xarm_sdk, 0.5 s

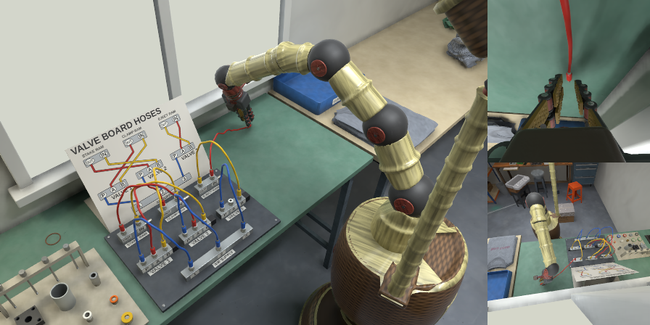R 716 -195 64, 0 -43 -90, 100 -2 0, 22. Base. Camera 23 892 1049, 39 -61 -69, -84 -54 -1
arm.set_servo_cartesian([716.5, -194.9, 64.4, 179.8, 25.4, 88.8])
arm.set_gripper_position(141)
base.move(0.0, 0.0, 0.0)

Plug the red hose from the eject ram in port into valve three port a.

arm.set_servo_cartesian([717.3, -208.3, 31.6, 179.7, 26.5, 88.3])
